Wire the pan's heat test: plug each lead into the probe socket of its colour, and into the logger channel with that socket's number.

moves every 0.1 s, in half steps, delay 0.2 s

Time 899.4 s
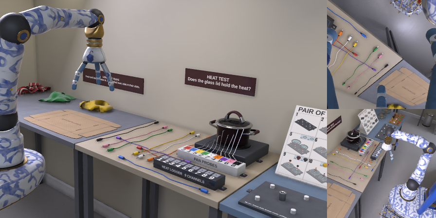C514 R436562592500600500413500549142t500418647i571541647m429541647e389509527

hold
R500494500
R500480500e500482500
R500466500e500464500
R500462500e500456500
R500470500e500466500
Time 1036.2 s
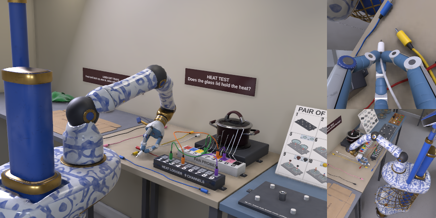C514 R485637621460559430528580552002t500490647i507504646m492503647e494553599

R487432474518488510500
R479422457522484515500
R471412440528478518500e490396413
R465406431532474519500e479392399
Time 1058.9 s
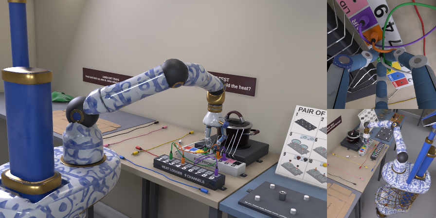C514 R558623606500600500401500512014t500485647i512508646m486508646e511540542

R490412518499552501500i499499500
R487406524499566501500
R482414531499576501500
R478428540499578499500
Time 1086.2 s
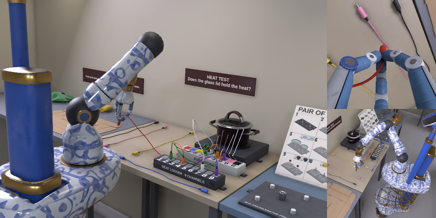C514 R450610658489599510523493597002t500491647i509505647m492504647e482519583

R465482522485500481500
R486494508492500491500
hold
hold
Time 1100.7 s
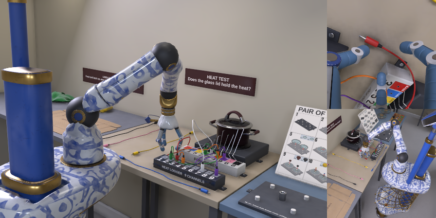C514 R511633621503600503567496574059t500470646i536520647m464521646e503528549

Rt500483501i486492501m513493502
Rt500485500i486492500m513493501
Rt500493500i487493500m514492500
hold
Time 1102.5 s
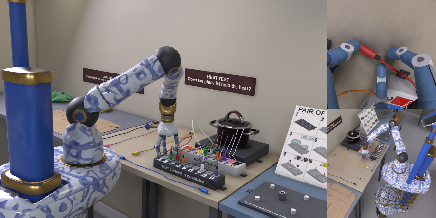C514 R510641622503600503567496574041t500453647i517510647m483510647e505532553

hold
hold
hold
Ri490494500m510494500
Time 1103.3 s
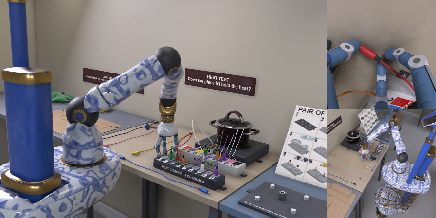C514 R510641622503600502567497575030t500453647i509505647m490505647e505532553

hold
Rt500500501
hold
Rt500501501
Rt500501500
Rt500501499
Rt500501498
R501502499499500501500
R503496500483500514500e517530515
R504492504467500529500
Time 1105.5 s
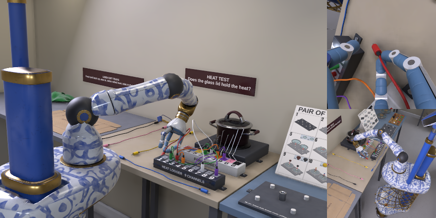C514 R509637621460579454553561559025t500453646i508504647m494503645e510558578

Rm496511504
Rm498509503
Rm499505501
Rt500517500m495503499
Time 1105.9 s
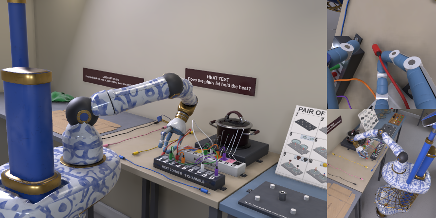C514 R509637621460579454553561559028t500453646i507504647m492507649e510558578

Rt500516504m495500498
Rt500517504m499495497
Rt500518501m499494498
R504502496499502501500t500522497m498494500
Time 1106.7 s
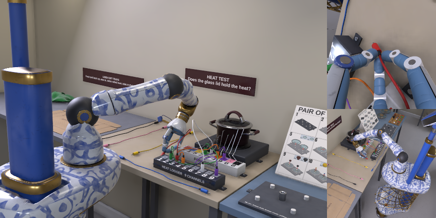C514 R510637621459579454552562559004t500488648i507505647m492499646e510559578

Rt500504499m502513501
Rt500505498m505514499
Rt500506497m506514496
Rm505513496
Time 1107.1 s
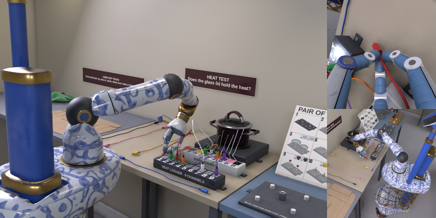C514 R509637621459579454553561559003t500489647i507505647m492504648e510558578

Rt500505496m503510496
Rt500503497m499506499
Rt500499500m493499503
Rt500498502m488493506
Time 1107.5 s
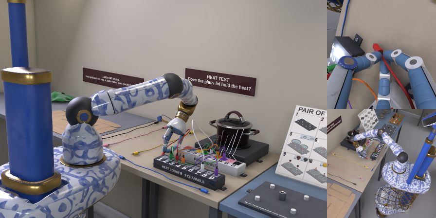C514 R509637622460579454553561559004t500493645i510506648m499510643e510558578

Rm488486505
Rm489485503
Rm488486502
Rm497497501
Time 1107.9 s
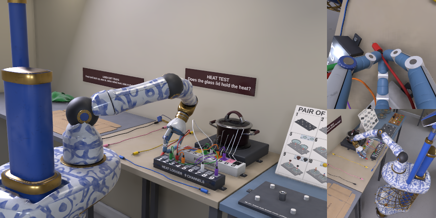C514 R509637622460579454552561559004t500490647i510505648m491501647e510559578

Rm505506500
Rm509511499
hold
Rm505505498
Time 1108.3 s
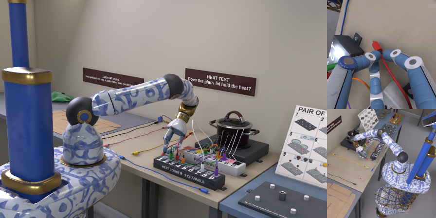C514 R510637621459579454553562559007t500490647i509505648m487497648e510559578

Rm507508497
Rm509511496
R501498501m511513496
R500494503500500500500m510514497
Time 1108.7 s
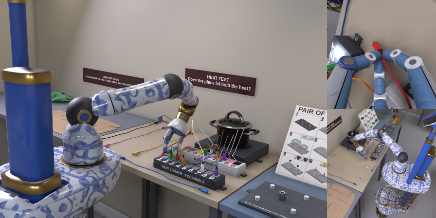C514 R510637621459579454553561559004t500490647i509505648m491501647e510558578

R501482501497504497500m505513500
R501464499496510493500m498505504
R500446497495518486500m494493504
R499436496491532476500m493489502
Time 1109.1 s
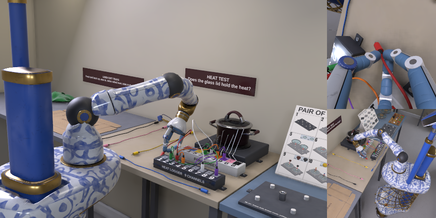C514 R510635621460579454554561558008t500490647i510505648m501515644e510557578

R497428491487544469500m496490500e482432475
R497424489485554464500m498494499
R497422489484560460500
R496422490484564460500
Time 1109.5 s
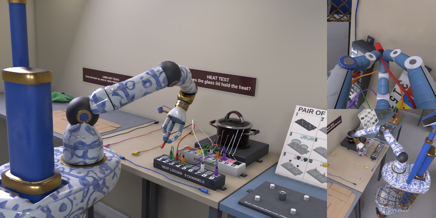C514 R509621620464584458578551535004t500490647i510505648m494506647e505540572

R499426490487564460500
R505436487488566461500e458436476
R514452489490568463500e464450479
R531472495491568464500e473468492
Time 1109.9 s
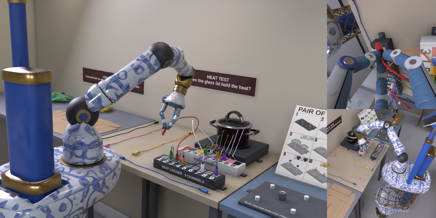C514 R509605618472589464596526490003t500490647i510505648m493504647e496524567

R549486506492568466500e484486504
R563494514495570466500e495500513
R569500520495570466500e501508518
R566508520497572467500e502512520
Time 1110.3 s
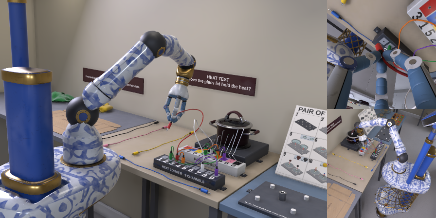C514 R517599618480594471582500442003t500490647i509505648m493504647e492520568

R559520519499572467500e502510517
R546536514502572470500
R534548509504568472500
R521558505503560477500
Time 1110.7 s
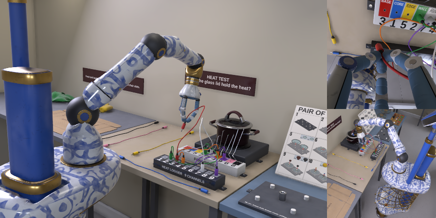C514 R531602623488597478539484409003t500490647i509505648m493504647e493522571

R511556503505550482500
R504548502503538486500
R500536500503526489500
R500524500503514494500
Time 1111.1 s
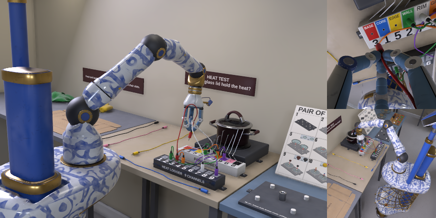C514 R535614624495599484496484401003t500490647i509505648m493504647e492523573

R500512500503508497500
R500506500
hold
hold
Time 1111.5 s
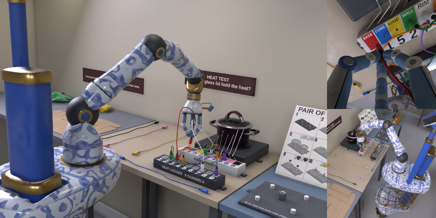C514 R535618624497599486485486402003t500490647i509505648m493504647e492523573

hold
R491500505497500491500
R483504511496500484500e483488508
R483506511498500486500e486490508
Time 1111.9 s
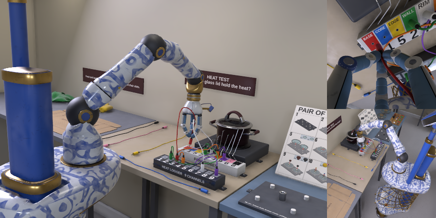C514 R535619624497599487485486402003t500490647i509505648m493504647e492523573

R490510507497500491500
R496510504
R497510503
hold
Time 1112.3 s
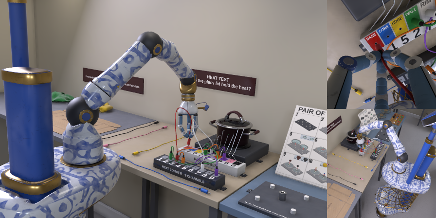C514 R533620626507599484484485402003t500490647i509505648m493504647e489521576

hold
Rt500499500i495497498
Ri493496497
R501500499503500500500i492495496
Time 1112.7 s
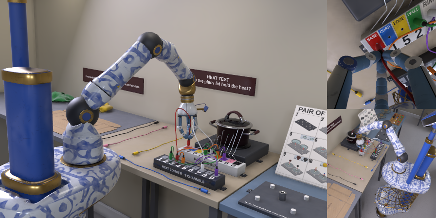C514 R532621626507598484484485402003t500490647i509505648m493504647e489521576

R501502499511500503500i491495495
R503506497521500508500t500501499i491496494
R504510496522500509500t500502499i490496494
R504516499520500509500t500503499
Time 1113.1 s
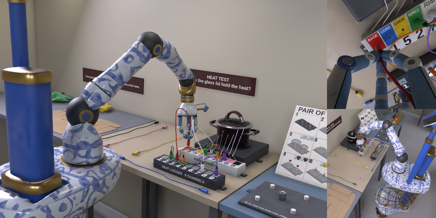C514 R533621627505599489484490402002t500489647i507504647m493504647e490520572

R503526500t500504500i492497496
R500532500
R499532501
R497532500t500503498i511499506m504499499
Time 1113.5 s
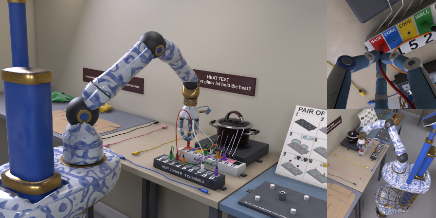C514 R533625626501600500484500401002t500488648i501505643m491505647e492521569

R499530501t500504496i517499507m507499498
R499524501t500506495i521497508m511499498
R499514501t500508495i523496508m512499497
R499506501t500511495i523494507m512498497
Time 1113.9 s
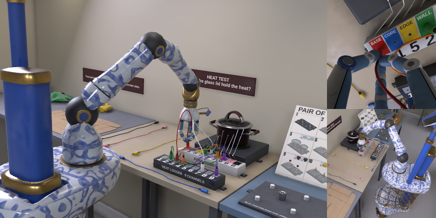C514 R533625626501600501484501401002t500488647i501503642m491504647e493521569

R500504503t500512495i517497505m508495497
hold
hold
hold
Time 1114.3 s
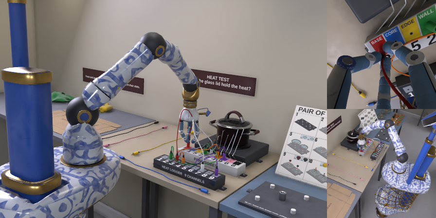C514 R533625627500600500484500401012t500492645i525498650m500509647e492521569

Rt500491500i491512498m491505501
Rt500485499m490506500
Rt500487497i491509497m490506500
Rt500491500i495502497m489506500
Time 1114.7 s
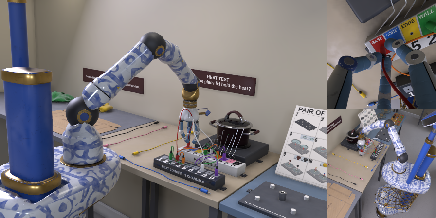C514 R533626627500600500484500401013t500490645i522504651m498510646e492521569

Rt500500501m494499500
Rt500503503m496496500
Rt500504502m498494500
Rm499495500
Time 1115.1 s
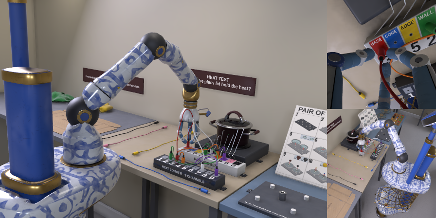C514 R533626626500600500484500401023t500479644i515509647m487515646e492521569

Rt500501501
hold
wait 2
R500496500
R501492501503500500500
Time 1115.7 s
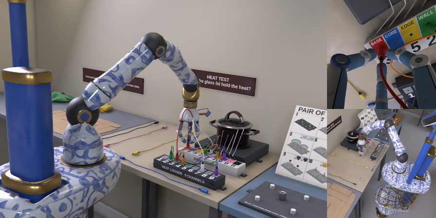C514 R533626627500600500484500401019t500482647i515509647m485509646e492521569

hold
R500496500
hold
hold
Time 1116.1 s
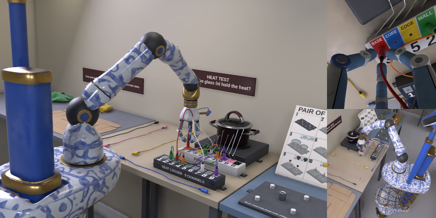C514 R533625627500600501484501401019t500483647i515509647m485509646e492521569

Rt500509500i492495500m508495500
hold
Rt500508500
hold
